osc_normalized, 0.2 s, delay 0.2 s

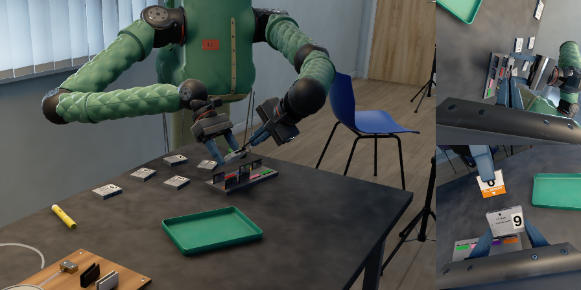R 867 -198 107, 61 36 -71, 50 -87 -1, 64. L 930 -152 174, -62 -35 -71, -61 -35 71, 2. Camera 2128 -635 615, -90 29 -33, 29 96 3

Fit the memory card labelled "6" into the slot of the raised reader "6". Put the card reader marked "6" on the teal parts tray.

[-0.001, -0.006, 0.000, 0.000, 0.000, -0.002, 0.02, -0.005, -0.008, -0.010, 0.000, 0.000, -0.002, 1.00]
